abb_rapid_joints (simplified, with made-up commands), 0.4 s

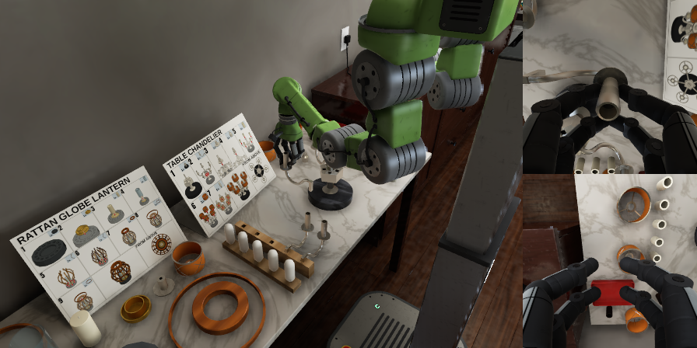R joints 45 -9 89 33 118 150 -17, 393 -510 328, 0 0 -100, 0 100 0, 22, tips 18 -19 147, 18 19 147, -18 19 147, -18 -19 147. L joints -25 -10 66 47 132 130 -26, 481 15 209, 1 1 -100, 100 -6 1, 13, tips 18 14 146, 18 -15 147, -18 -5 145, -18 5 145. Torso joints 825. Base. Camera -187 847 923, 57 -58 -58, -75 -65 -8
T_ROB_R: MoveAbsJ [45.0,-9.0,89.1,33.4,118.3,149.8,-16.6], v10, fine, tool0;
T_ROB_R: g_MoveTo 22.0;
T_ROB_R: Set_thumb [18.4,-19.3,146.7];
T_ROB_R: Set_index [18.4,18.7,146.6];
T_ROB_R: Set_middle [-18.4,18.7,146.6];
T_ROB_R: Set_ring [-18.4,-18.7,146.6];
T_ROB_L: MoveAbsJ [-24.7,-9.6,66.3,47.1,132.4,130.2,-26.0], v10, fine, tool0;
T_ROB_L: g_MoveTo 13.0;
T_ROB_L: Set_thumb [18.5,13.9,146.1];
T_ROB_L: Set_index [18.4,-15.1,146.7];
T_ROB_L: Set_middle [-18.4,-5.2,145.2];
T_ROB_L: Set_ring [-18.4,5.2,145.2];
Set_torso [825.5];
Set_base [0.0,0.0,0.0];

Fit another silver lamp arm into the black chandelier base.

T_ROB_R: MoveAbsJ [45.0,-9.1,89.3,33.4,118.3,149.9,-16.7], v10, fine, tool0;
T_ROB_R: g_MoveTo 21.9;
T_ROB_R: Set_thumb [18.4,-19.5,146.3];
T_ROB_R: Set_index [18.4,18.6,146.7];
T_ROB_R: Set_middle [-18.4,18.6,146.7];
T_ROB_R: Set_ring [-18.4,-18.6,146.8];
T_ROB_L: MoveAbsJ [-28.6,2.3,57.9,46.4,128.9,135.2,7.3], v150, fine, tool0;
T_ROB_L: g_MoveTo 0.0;
T_ROB_L: Set_thumb [18.5,-0.3,139.8];
T_ROB_L: Set_index [18.4,8.2,135.4];
T_ROB_L: Set_middle [-18.4,14.1,134.8];
T_ROB_L: Set_ring [-18.4,-14.1,134.8];
